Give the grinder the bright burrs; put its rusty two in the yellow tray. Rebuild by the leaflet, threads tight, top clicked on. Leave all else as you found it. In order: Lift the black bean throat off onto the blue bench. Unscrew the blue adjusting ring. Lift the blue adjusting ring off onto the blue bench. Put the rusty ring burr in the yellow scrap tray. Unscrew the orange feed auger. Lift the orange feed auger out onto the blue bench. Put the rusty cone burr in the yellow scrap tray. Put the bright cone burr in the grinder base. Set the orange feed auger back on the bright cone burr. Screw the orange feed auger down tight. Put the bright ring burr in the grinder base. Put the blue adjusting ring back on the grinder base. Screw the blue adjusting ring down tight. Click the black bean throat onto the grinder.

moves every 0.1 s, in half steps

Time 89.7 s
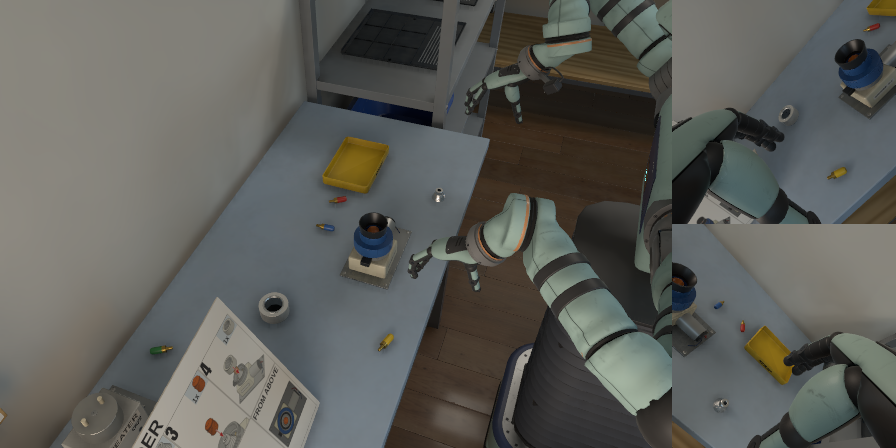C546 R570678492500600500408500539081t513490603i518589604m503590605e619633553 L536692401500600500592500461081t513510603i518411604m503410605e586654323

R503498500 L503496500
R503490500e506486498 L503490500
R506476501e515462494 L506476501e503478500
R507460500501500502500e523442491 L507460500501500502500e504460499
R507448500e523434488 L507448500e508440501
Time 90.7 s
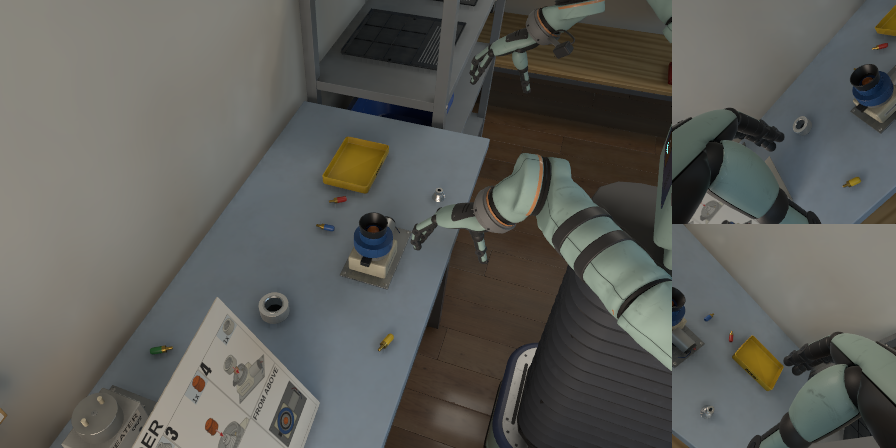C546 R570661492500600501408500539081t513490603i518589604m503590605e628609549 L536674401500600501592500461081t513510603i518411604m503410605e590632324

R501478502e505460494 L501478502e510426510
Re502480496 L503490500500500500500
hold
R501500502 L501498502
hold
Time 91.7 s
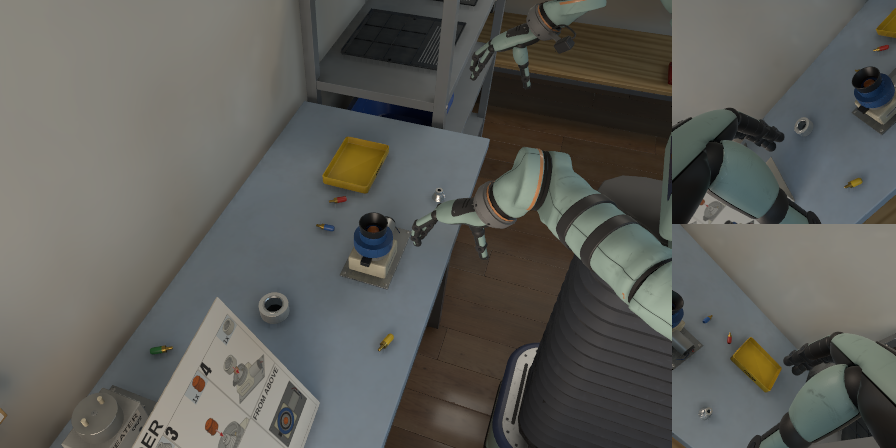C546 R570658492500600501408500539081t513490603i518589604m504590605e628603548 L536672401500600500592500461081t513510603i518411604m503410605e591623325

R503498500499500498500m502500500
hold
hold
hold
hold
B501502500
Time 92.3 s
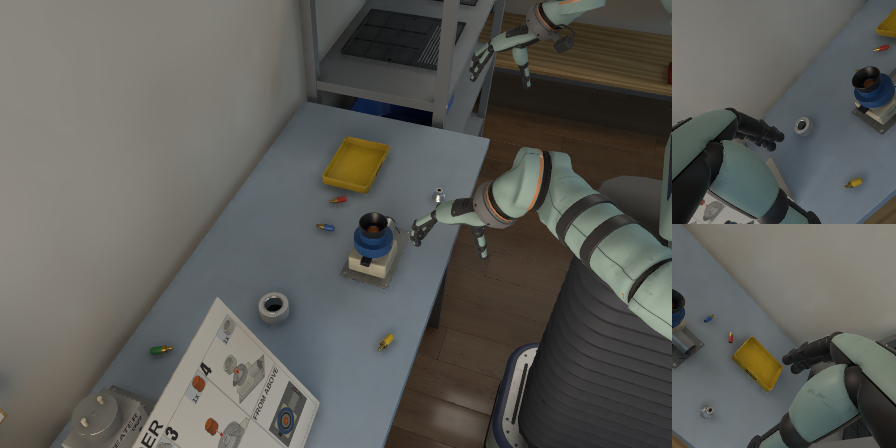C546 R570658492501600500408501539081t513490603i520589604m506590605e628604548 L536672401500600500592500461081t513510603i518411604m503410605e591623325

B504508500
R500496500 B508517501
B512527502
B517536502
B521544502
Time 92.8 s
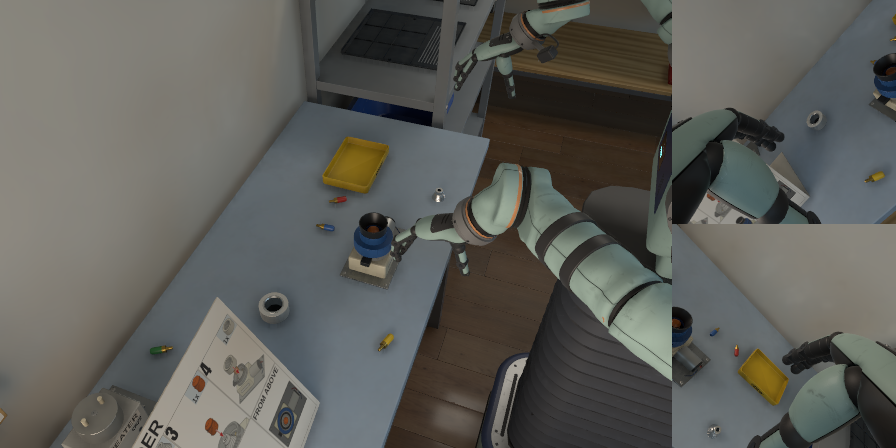C546 R561658484500600500408500538081t513490603i520589604m506590605e618603539 L528671393500600500592500462081t513510603i518411604m503410605e582623316

B524550502
B526555502
B527558503
B527559503
B527558503
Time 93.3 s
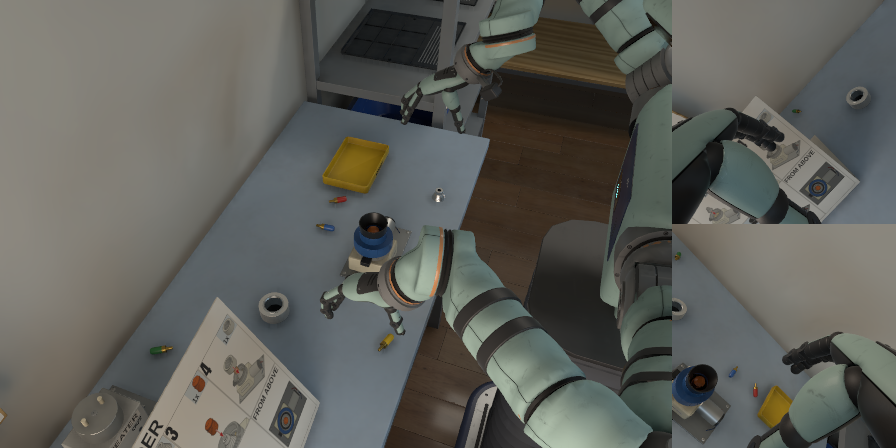C546 R535658460501600500407501538081t513490603i520589604m506590605e593604516 L502672368500600500593500463081t513510603i518411604m503410605e558623293

B525555502
B523550502
B521544502
B517537502
B513528501
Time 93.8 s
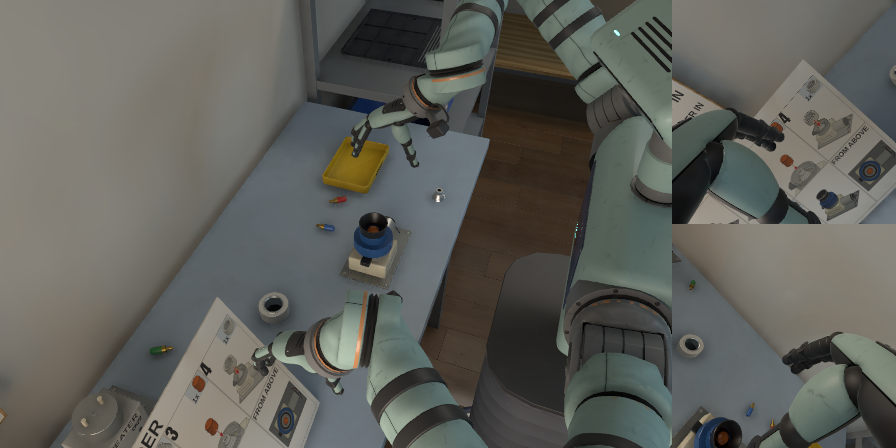C546 R511658438501600500407501537081t513490603i520589604m506590605e571604497 L480672346500600501593500463081t513510603i518411604m503410605e538623273

B509518501
hold
hold
L509494506498500501500
hold
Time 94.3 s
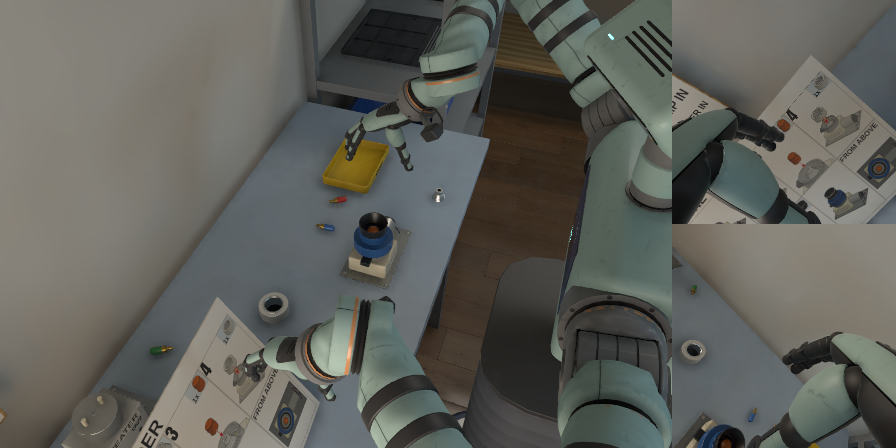C546 R510658437500600500407500537081t513490603i520589604m506590605e568604493 L479671345500600500593500463081t513510603i518411604m503410605e535622270

hold
hold
hold
hold
hold
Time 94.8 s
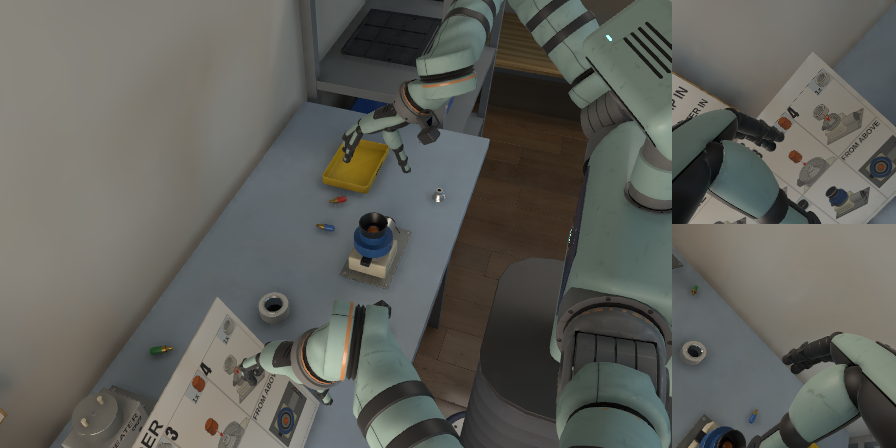C546 R509658436501600500407501537081t513490603i520589604m506590605e567603493 L477672344500600500593500464081t513510603i518411604m503410605e535623269

hold
hold
R502500496497500500500
R501506487492500499500
R502512476482498496500e491516504
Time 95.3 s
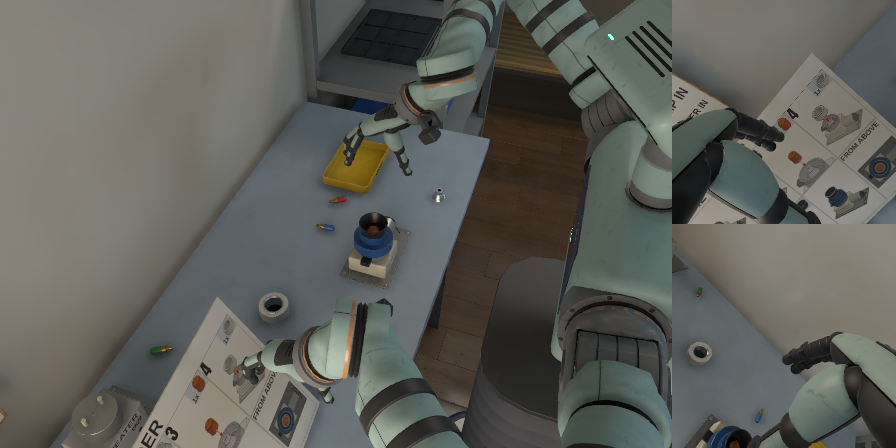C546 R509659434502600496407503536081t513490603i520589604m506590605e566604493 L478672344500600500593500463081t513510603i518411604m503410605e535623269

R507518463471498491500e489520505
R510522449459500488500e485528506
R512522435448502483500e481540511
R516518419436504480500e477552512
R517508408424510474500e479560518
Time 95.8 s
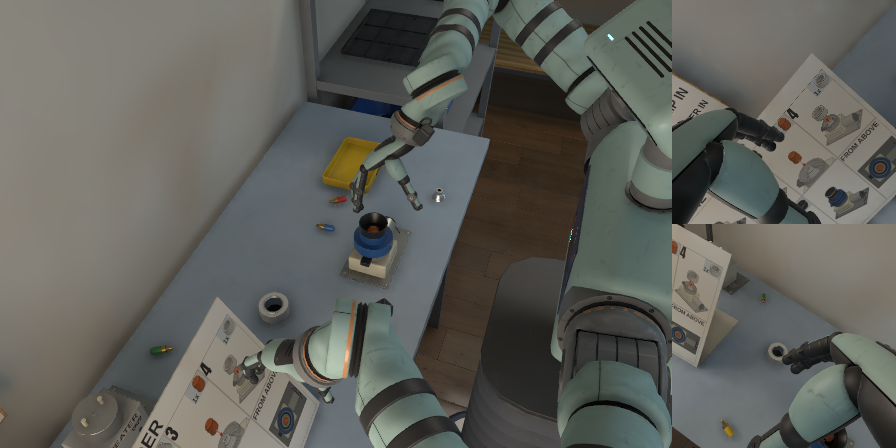C546 R513665414517586451411534529081t513490603i520589604m506590605e561613495 L478672344500600500593500463081t513510603i518411604m503410605e535623269

R517490404412516468500e479568515
R514468403402522460500e481580519
R506444414392528450500e485592521
R490418435383536441500e491598519
R468400469375542430500e499608518
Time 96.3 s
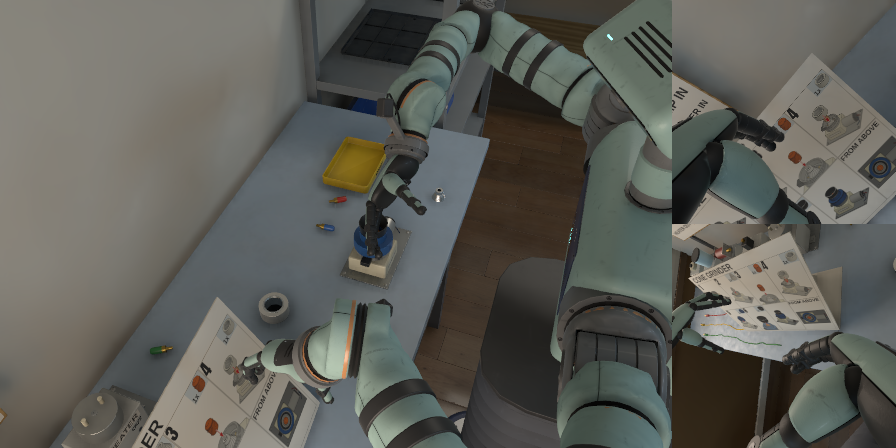C546 R514651391518509402439579496081t513490603i520589604m506590605e557634499 L478672344500600500593500463081t513510603i518411604m503410605e535623269

R441394511369546422500e506614515
R423400551365546410500e511608509
R422418576365542396500
R424450590368534386500
R427486600365528383500e512560499
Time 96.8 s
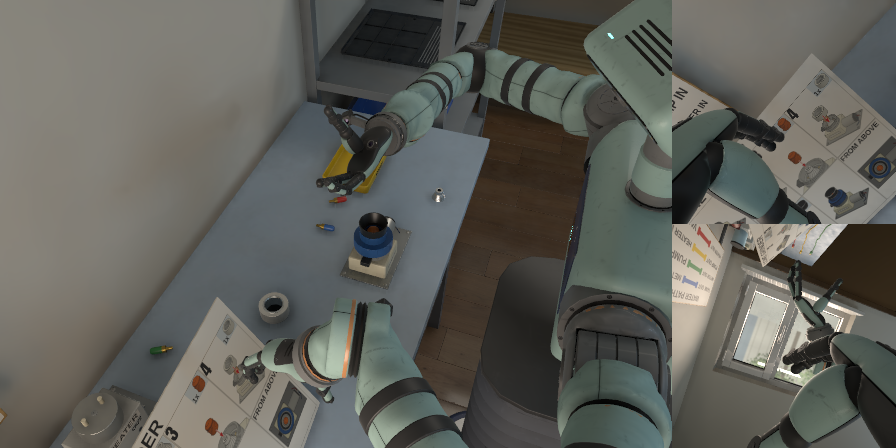C546 R489625408434431470497542409081t513490603i520589604m506590605e559657501 L478672344500600500593500463081t513510603i518411604m503410605e535623269

R431526609364526384500e512552499
R441566610364528391500e513548498
R459598604367534396500e513546498
R483618592375538403500e515544497
R506632577385544410500e514544495
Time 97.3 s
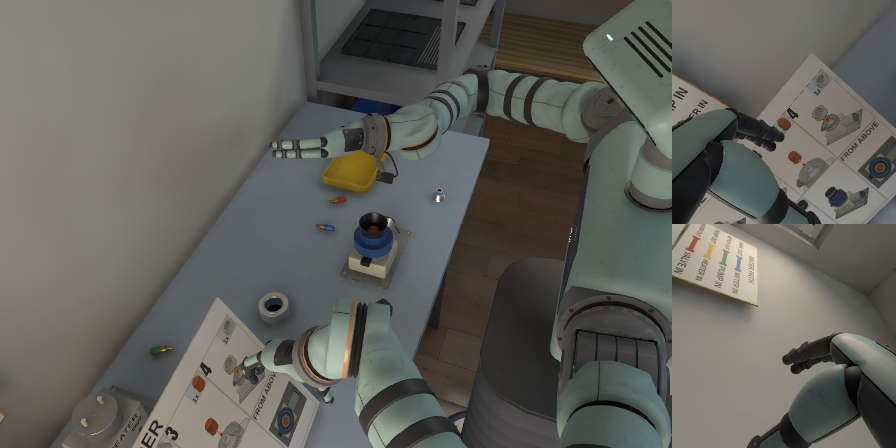C546 R475649435406519528466448422081t513490603i520589604m506590605e563669501 L478672344500600500593500463081t513510603i518411604m503410605e535623269

R529634563397548416500e515538494
R548628549410552424500e515536494
R563616539426554433500e512532493
R568602529441552439500e512530493
R569584527453550445500e512526493
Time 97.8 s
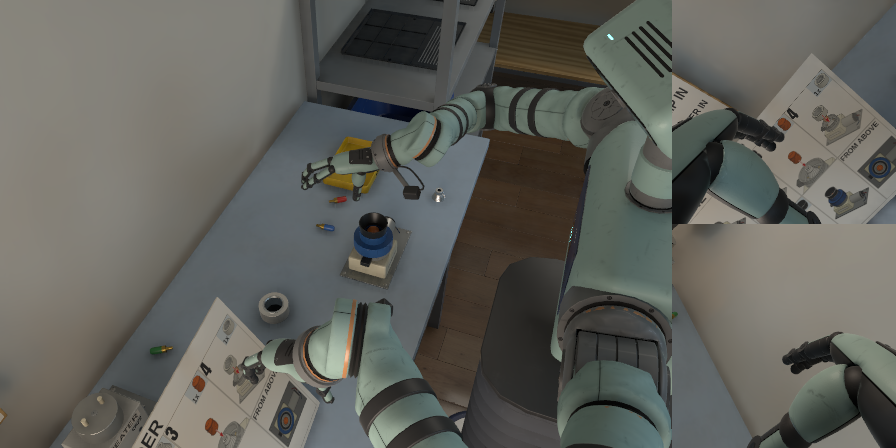C546 R489685448458590515409458497081t513490603i520589604m506590605e568679501 L478672344500600500593500463081t513510603i518411604m503410605e535623269

R566568526464546454500
R562554527476542463500
R553542528483538470500e512522496
R543530528490530475500e511522495
R536524523494524482500e509518496
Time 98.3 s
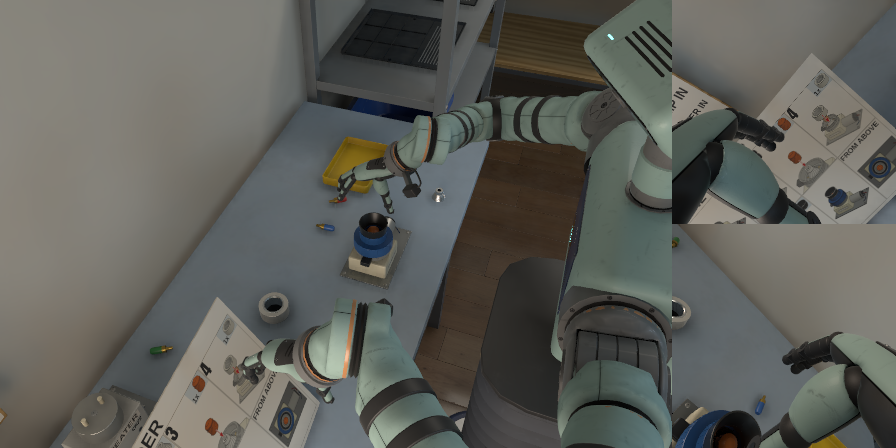C546 R505700455493600502408493538081t513490603i520589604m506590605e573686500 L478672344500600500593500463081t513510603i518411604m503410605e535623269

R527516517496518488500e508510497
R518510511499512491500e506506498
R512504506499508496500e502502499
R507500502e499502498
Re499502498
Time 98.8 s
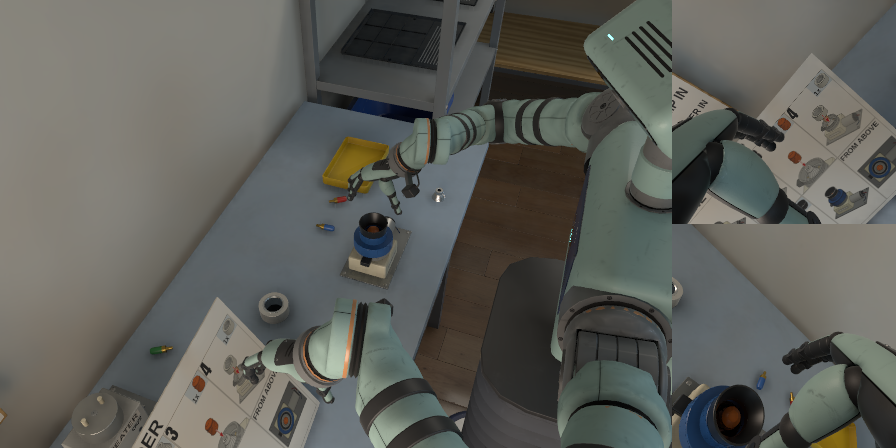C546 R509703458500600500412500547081t513490603i520589604m506590605e575688499 L478672344500600500593500463081t513510603i518411604m503410605e535623269

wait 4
R503496500
R506494501
hold
hold
hold
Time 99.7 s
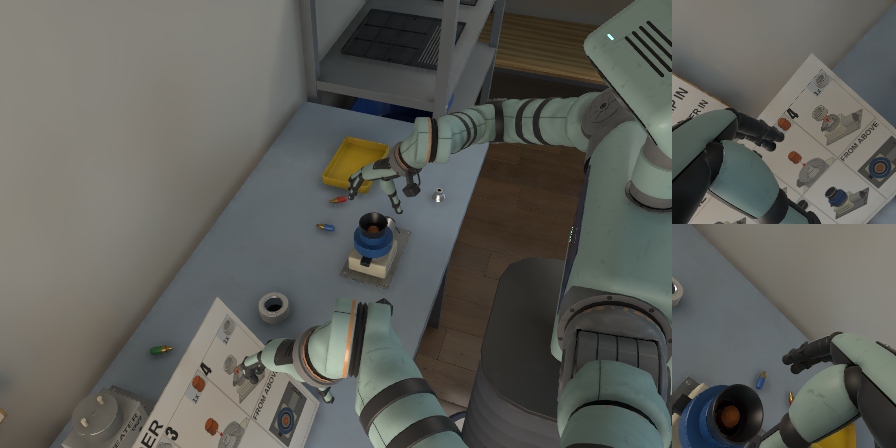C546 R510703458500600500412500547081t513490603i520589604m506590605e575688500 L478672344500600500593500463081t513510603i518411604m503410605e535623269

R501512502t500504501i500492501m500495500
R501528502
R501538502t500504501m500495500
R500542500t500506500i500498500m500495500
R503540500t500506501i500498500m500498500
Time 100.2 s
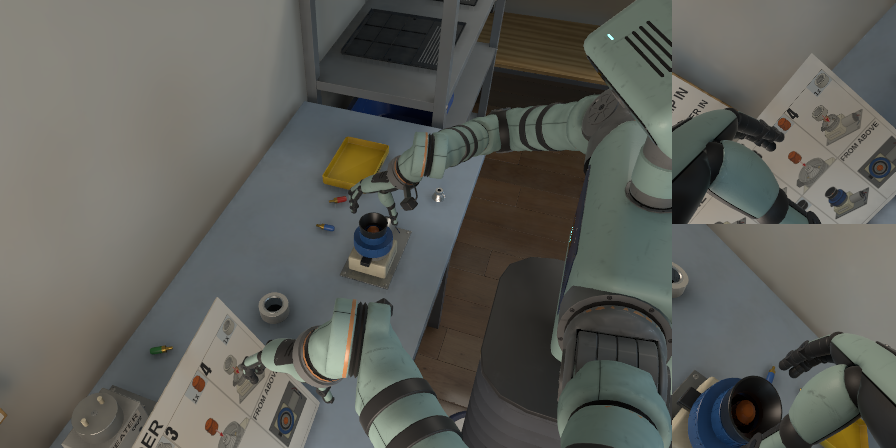C546 R509712458500600500412500547072t513496605i520581605m505583605e578693498 L478672344500600500593500463081t513510603i518411604m503410605e535623269

R503536500500500500500t500514502i500493501m500494501
R503530500t500503500i500495500m500496500
R503522500t500501499i500496500m500495500
R503510500i500498500m500496500
R503502500500498500500t500501500i500496500m500495500
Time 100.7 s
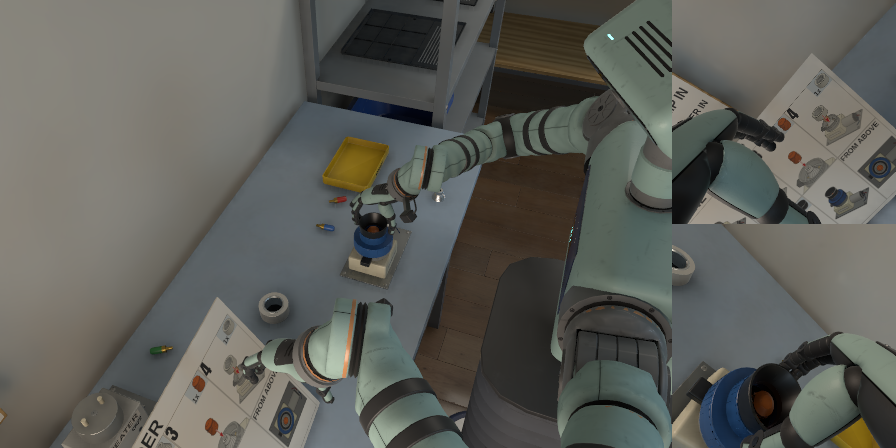C546 R509719458500600500412500547061t513502605i520574606m505576606e581696497 L478672344500600500593500463081t513510603i518411604m503410605e535623269

Rt500504500m500495500
Ri500497500m500495500
Rt500503500i500502500m500495500
R503496500500498500500t500504500m500495500
Rm500500499
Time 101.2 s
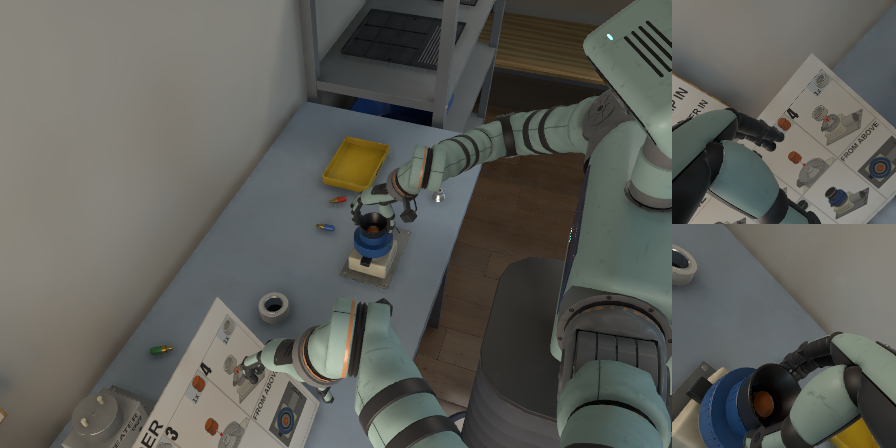C546 R509719458500600500411500546054t513507605i520574606m505571606e582696497 L478672344500600500593500463081t513510603i518411604m503410605e535623269

Rt500504500
Rt500507500i500496500m500494499
Rt501519498i499490500m500487498
R503494500t502530493i499484499m500482496
R503480500500506500500t502531493m499482496
R504464505500512500500t502532492i499484498m499480495
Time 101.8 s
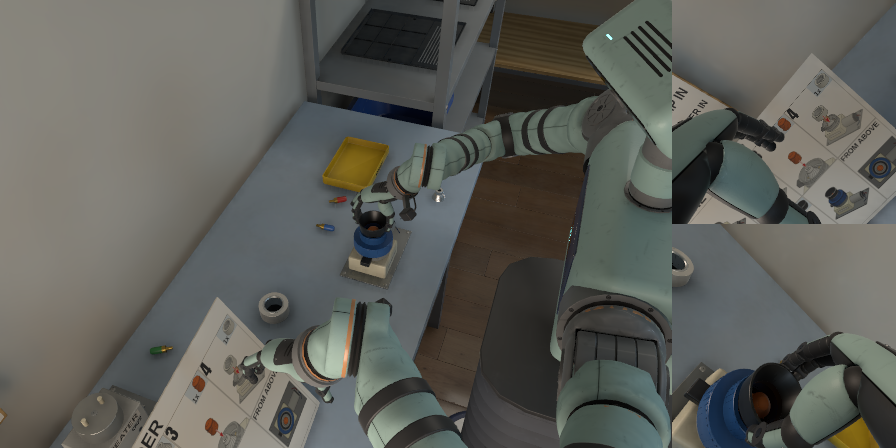C546 R509718458500600500412500547049t514510605i520572606m505571605e581695497 L478672344500600500593500464081t513510603i518411604m503410605e535623269

R513454521500516500500
R521460539500520500500
R530486565500522500500t501532491
R537514582500522500500
R542526588500522500500
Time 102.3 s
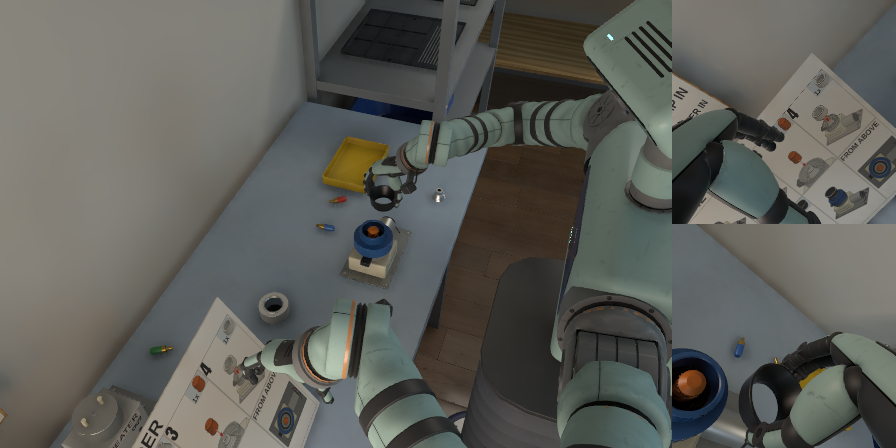C546 R516713474500600499424500564048t514510605i520571606m505570605e588692503 L478672344500600500593500463081t513510603i518411604m503410605e535623269

R542528588500522500500
R541528587501522502500
R541528584503522500500
R535532576502522499500
R529536563500522500500
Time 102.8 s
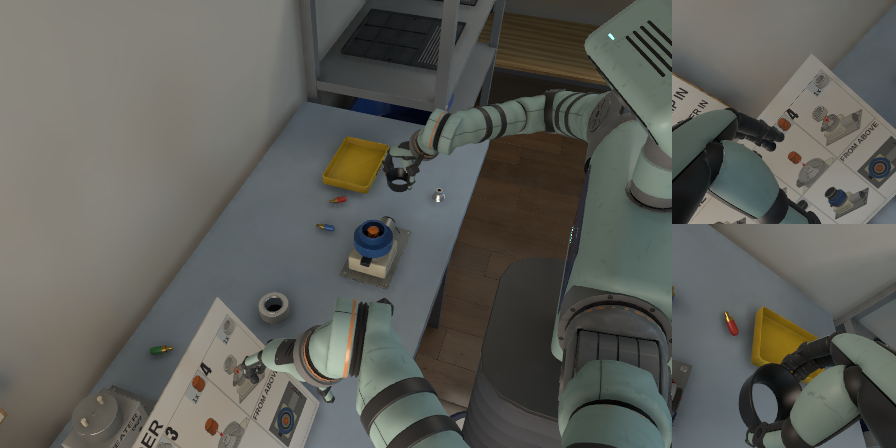C546 R525721495500600500437500578048t513510604i520571605m505570605e607689508 L478672344500600500593500463081t513510603i518411604m503410605e535623269

R522534544500522500500
R514534527502522499500
R509536516502522499500
R507536510501522502500
R504536502501522502500
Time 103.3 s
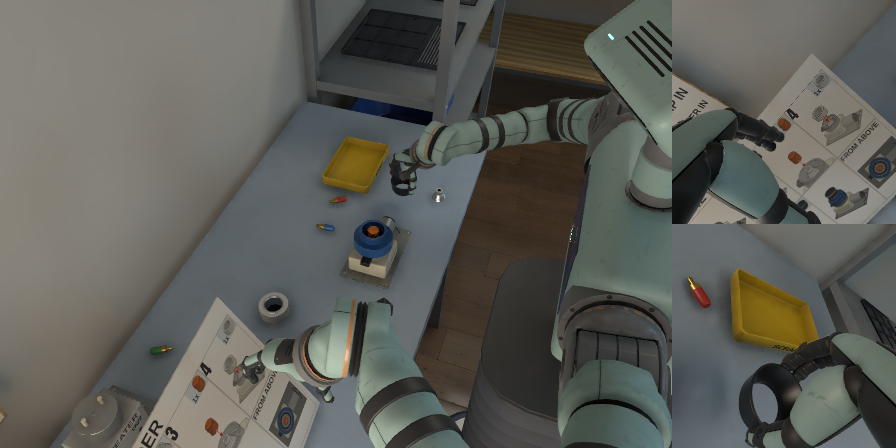C546 R528732502500600500455500589048t513510604i520571605m505570605e610693506 L478672344500600500593500463081t513510603i518411604m503410605e535623269

R503536500500522500500
R503534500500522500500
R503530500502522499500
R502524499502516499500
R500516497501510502500t500525495i499489499m501485497
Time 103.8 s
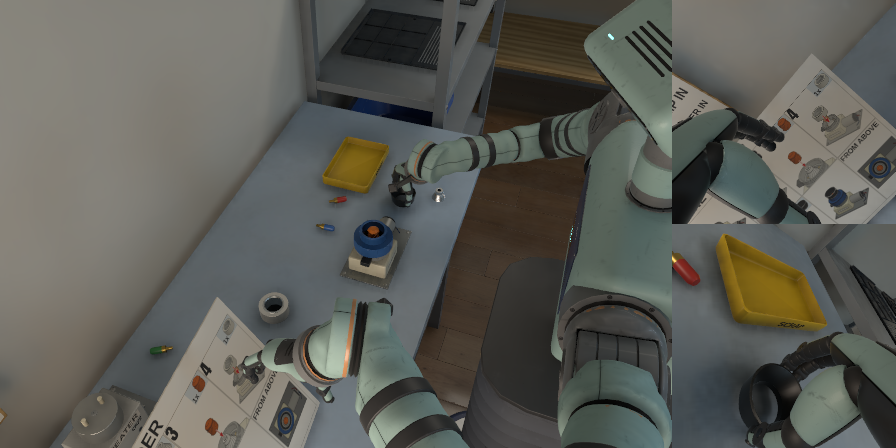C546 R528741503501600500473500596048t513510604i520571605m505570605e607700500 L478672344500600500593500463081t513510603i518411604m503410605e535623269

R502506499t500509499i500496500m500495499
R503500500t500499500i500501500m500501500
Rt500499500
Rt500499500i500502500m500502500
Rt500499500i500503500m500502500
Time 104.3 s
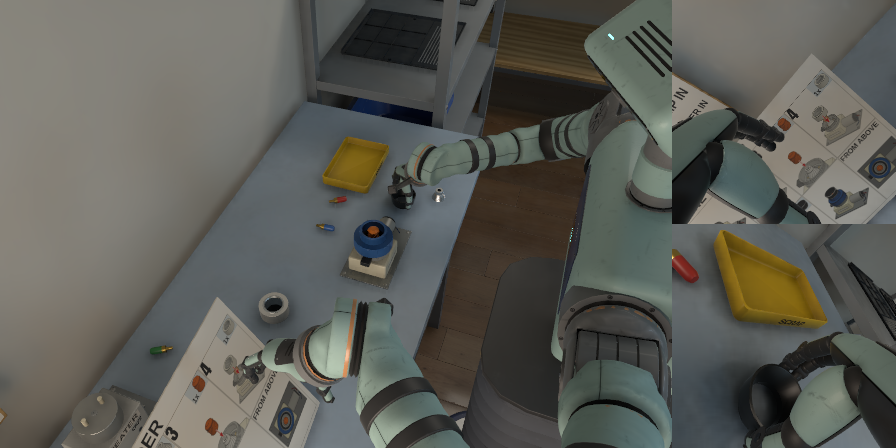C546 R529743503500600500475500597053t513506604i520573606m505572605e607701500 L478672344500600500593500463081t513510603i518411604m503410605e535623269

Rt500495500i500506500m500506500
Rt500489500i500510500m500510500
Rt500492500i500507500m500508500
Ri500502500m500503500
R502494499500498500500
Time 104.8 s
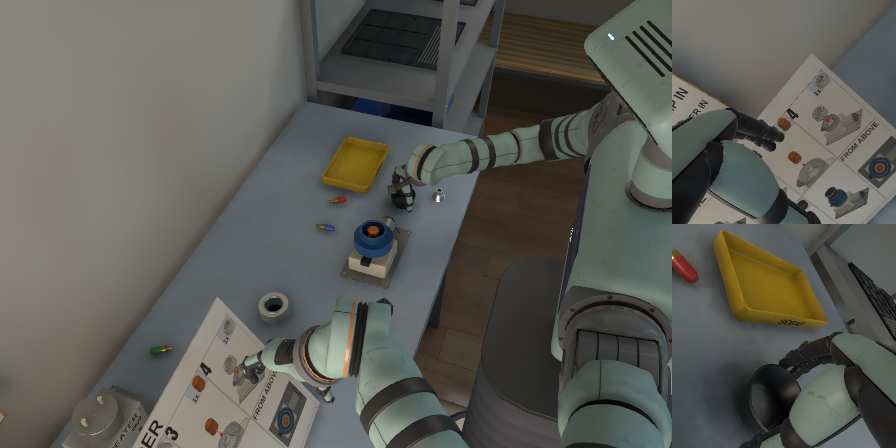C546 R528743503500600500475500597071t513497604i520582606m505581605e607701500 L478672344500600500593500463081t513510603i518411604m503410605e535623269

R502476499500494500500
R502456499500490500500t500502500i500499500m500499500
R499438496500486500500t500505501m500498500
R496424488500482500500t500513501i500495501m500494500
R486424468500480500500t500502500i500501500m500499500e475484510
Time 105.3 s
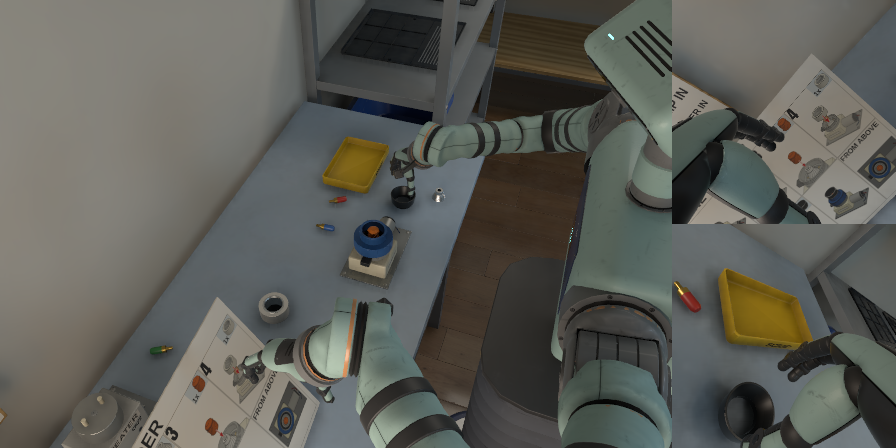C546 R527728500500600500463500593060t513505605i520578606m505577605e607698502 L478672344500600500593500463081t513510603i518411604m503410605e535623269

R476432446499482498500t500496499i500500499e456494500
R468450429499482498500i500501499e442508485
R466466419500480500500
R465472414500480500500
R463472415498480501500e432510471
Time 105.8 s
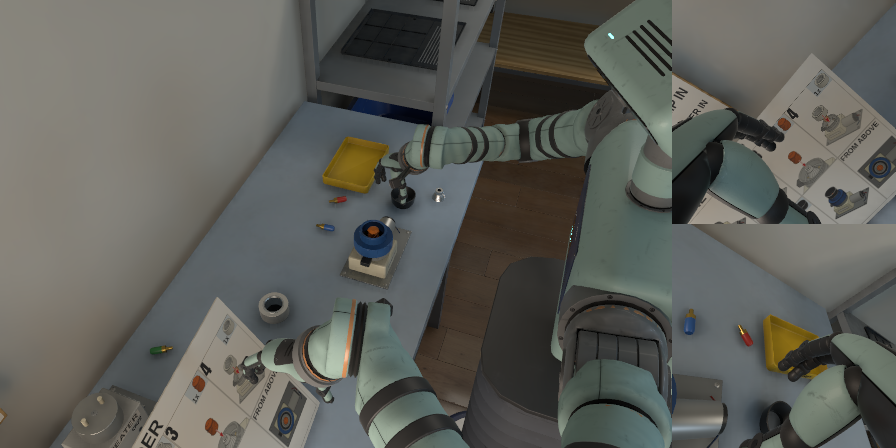C546 R518717479500600500446500584067t513499604i520579605m505579605e592700498 L478672344500600500593500464081t513510603i518411604m503410605e535622270

R463472415498480501500e427480491
R466474416500480500500e423450509
R470480428499482498500e433444509
R476490440497482500500e448458503
R486510461497480500500e480484500
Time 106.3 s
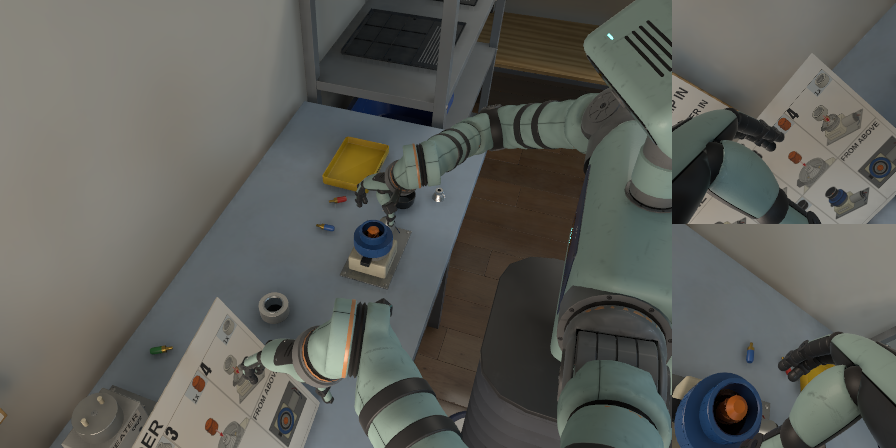C546 R510712461500600501433500574068t513499604i520579605m505579605e573690497 L478672344500600500593500464081t513510603i518411604m503410605e535623269

R495532479497480500500e508512497
R499536491498480501500
R502536499498482501500t500504500i500497500m501497500
R504528502498486501500t500506500i500495500m501495500
R504520502498490501500t500506500i500495500m500495500
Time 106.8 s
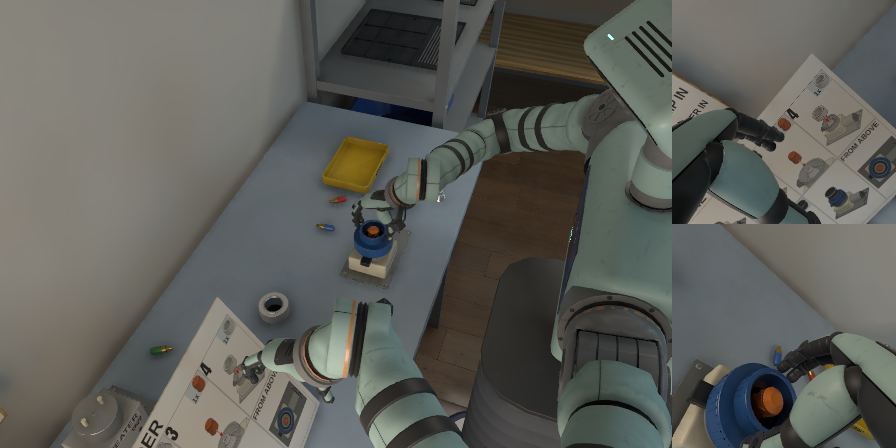C546 R509722458501600500421500561060t513503604i520576605m506576605e577693497 L478672344500600500593500463081t513510603i518411604m503410605e535623269

Rt500506500i500495500m500495500
R503500500500498500500t500506500i500495500m500495500
R503498500500498500500t499506500i500495500m500495500
R503498500t499501500i500499500m500499500
Rt500509500i500496500m500496499
Rt501519498i499491500m500492498
Rt502526495i499487499m500488497
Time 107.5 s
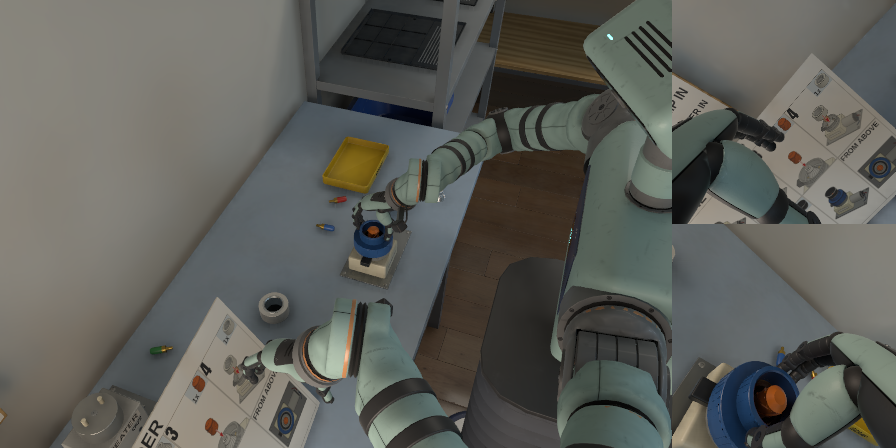C546 R509723458500600500419500559050t513509604i520572605m505571605e578693498 L478672344500600500593500463081t513510603i518411604m503410605e535623269

Rt502525496
R503498500500492500500t502525496i499486499m500487498
R503498500500458500500
R502498499498422501500t501525495
R502498499498406501500
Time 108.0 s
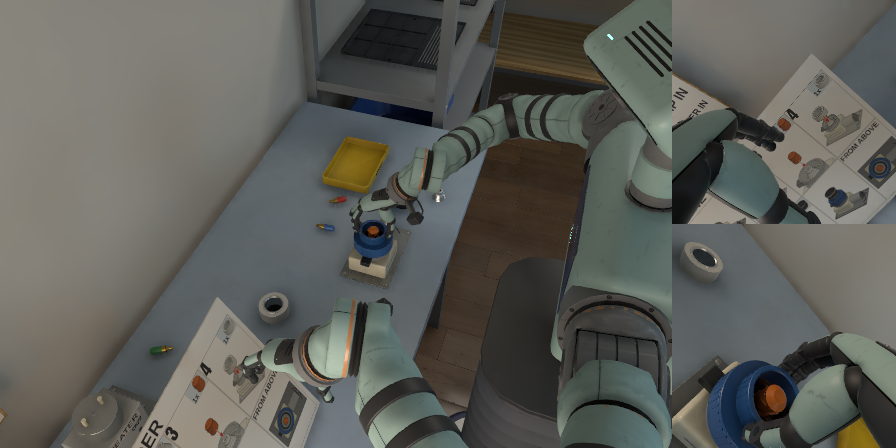C546 R509723458501600500403501524049t516510605i520572605m504570605e583688504 L478672344500600500593500463081t513510603i518411604m503410605e535623269

R503498498498402501500t497525495
R503498498498400501500
R502498499497402500500
R503498500497404500500
R503498500498402501500e480480503
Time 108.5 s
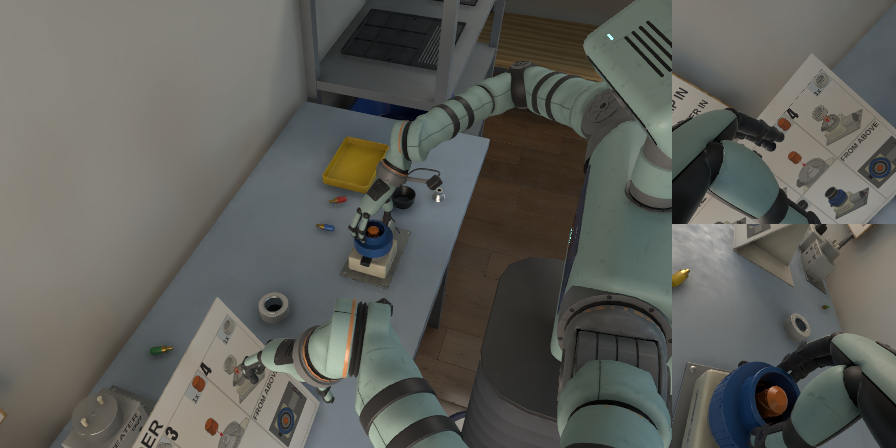C546 R509723458500600500423500436049t511510604i520571605m505571605e588675512 L478672344500600500593500464081t513510603i518411604m503410605e535623269

R503498500498402501500
R502498499499404498500
R502498499500402500500t504525495
R503496498500402500500
R503496498500402500500
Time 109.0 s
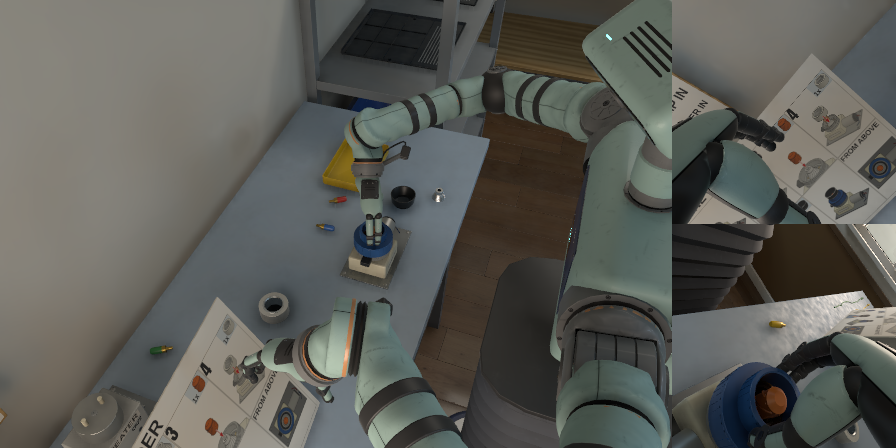C546 R509723458500600499505499400049t511509604i520571606m505571605e575674507 L478672344500600500593500464081t513510603i518411604m503410605e535623269

R503498498500402500500
R504498499502402499500
R504496499503402500500
R504496499501402502500
R504496499502410499500t503520497i499491499m500491498
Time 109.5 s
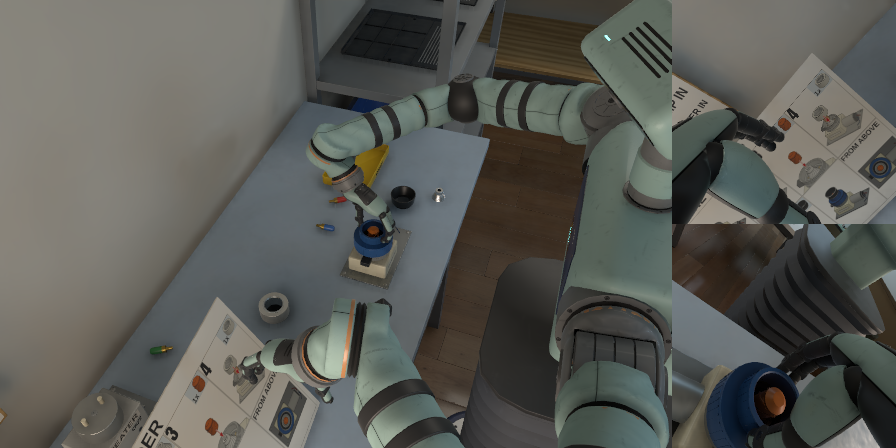C546 R509723458500600498578499437049t512508604i520570606m505570605e556670495 L478672344500600500593500464081t513510603i518411604m503410605e535624269

R504496499502444499500t501507500i500497500m500497500
Rt499500500i500501500m500501500
Rt498499500i500502500m500502500
R504498502503508500500t498499500i500502500m500503500
R504498502503542500500t499499500i500503500m500503500
